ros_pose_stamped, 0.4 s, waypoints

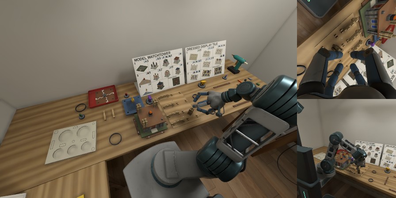R 257 -352 127, 52 32 -79, 85 -5 53, 38, tips 0 -28 157, 29 0 157, 0 29 157, -28 0 157. Base. Camera 8 128 705, 57 -30 -76, -46 -89 0
pose: {position: {x: 0.2569, y: -0.3516, z: 0.1275}, orientation: {x: 0.656, y: 0.683, z: 0.312, w: 0.080}}
gripper: {position: 0.0378}
thumb: {thumb_x: 0.0000, thumb_y: -0.0282, thumb_z: 0.1574}
index: {index_x: 0.0285, index_y: 0.0000, index_z: 0.1569}
middle: {middle_x: 0.0000, middle_y: 0.0286, middle_z: 0.1570}
ring: {ring_x: -0.0275, ring_y: 0.0000, ring_z: 0.1571}
base: {forward: 0.0000, left: 0.0000, turn_left: 0.000}

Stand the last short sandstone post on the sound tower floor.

pose: {position: {x: 0.2698, y: -0.3480, z: 0.1236}, orientation: {x: 0.616, y: 0.779, z: 0.117, w: 0.028}}
gripper: {position: 0.0382}
thumb: {thumb_x: 0.0000, thumb_y: -0.0291, thumb_z: 0.1573}
index: {index_x: 0.0290, index_y: 0.0000, index_z: 0.1574}
middle: {middle_x: 0.0000, middle_y: 0.0290, middle_z: 0.1574}
ring: {ring_x: -0.0284, ring_y: 0.0000, ring_z: 0.1570}
base: {forward: 0.0002, left: 0.0000, turn_left: 0.000}
